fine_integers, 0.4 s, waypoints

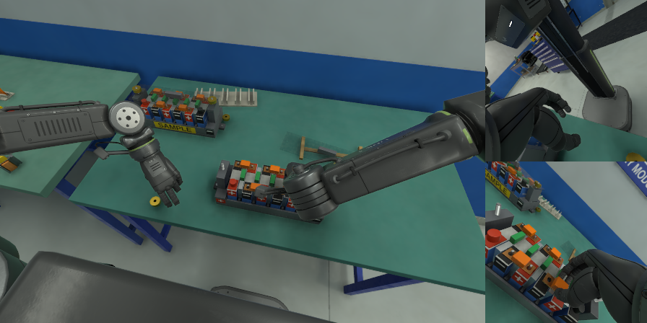R 401 -41 981, 1 0 -100, 100 0 1, 13, tips 13 26 104, 20 52 105, 5 52 105, -8 36 47, -18 35 43. L 325 252 973, 0 -1 -100, 63 77 -1, 38, tips 12 -14 104, 20 -65 105, 5 -64 106, -8 -34 55, -18 -32 50. Base. Head 12 55. Camera 124 17 1468, 56 12 -82, 21 -98 0
40051,-4129,98086,22209,22206,119,1346,1300,2583,10413,2034,5175,10502,466,5203,10539,-822,3568,4687,-1844,3506,4272,32545,25169,97285,-10585,-29578,126,3760,1234,-1434,10448,2011,-6469,10522,496,-6439,10555,-794,-3400,5528,-1776,-3238,4982,0,0,0,2105,9586

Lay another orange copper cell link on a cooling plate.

40055,-4098,96696,22214,22215,110,1285,1297,2485,10411,2035,5298,10516,469,5317,10538,-834,3495,4740,-1817,3508,4268,33976,31883,91336,-8449,-30285,59,3762,1240,-1412,10448,2008,-6475,10520,492,-6428,10554,-801,-3393,5458,-1761,-3239,4993,-3,-3,0,2132,9589
